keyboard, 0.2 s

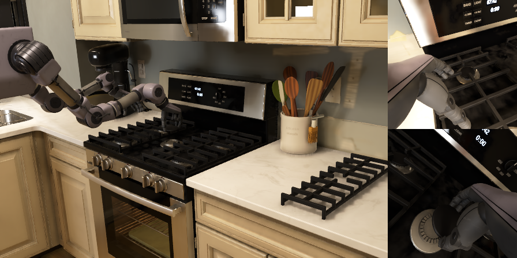R -136 569 1998, 0 100 0, 71 0 70, 67, tips 15 7 125, 24 90 126, 5 88 125, -12 43 55, -28 40 51. L -349 537 2228, 30 90 -32, -72 0 -70, 96, tips 15 10 124, 26 -103 125, 5 -103 125, -16 -103 122, -39 -98 105. Base. Camera 651, -1 28 96, 100 5 0

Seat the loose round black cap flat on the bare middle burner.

R> a3 f25 w2 x15
